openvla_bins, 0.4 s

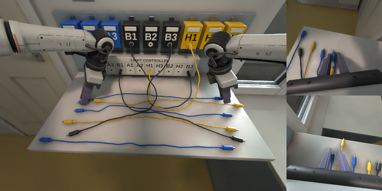R 349 9 529, 50 61 62, -3 73 -69, 25. L -250 17 523, -47 72 51, -35 -68 64, 23. Base. Camera 408, 0 -69 -73

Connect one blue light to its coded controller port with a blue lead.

105 127 131 128 128 128 51 128 128 128 128 128 128 45 128 128 128
